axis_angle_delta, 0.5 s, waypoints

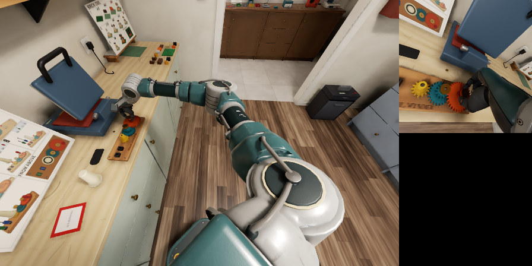R 696 -110 66, 1 0 -100, 90 44 1, 7, tips 15 32 124, 16 64 125, 6 43 68, -10 41 60, -21 40 54. Base. Camera 110 -52 572, 45 -40 -80, -66 -75 0

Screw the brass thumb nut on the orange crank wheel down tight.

position: 0.1 0.0 0.1; rotation: 0.01 0.00 -1.00 56.1; gripper: 0.0; thumb: 0.2 1.6 -0.5; index: 0.2 -1.7 -0.5; middle: 0.0 0.0 -0.4; ring: 0.0 0.2 -0.4; little: 0.0 0.1 -0.3
base: 0.0 0.0 0.0
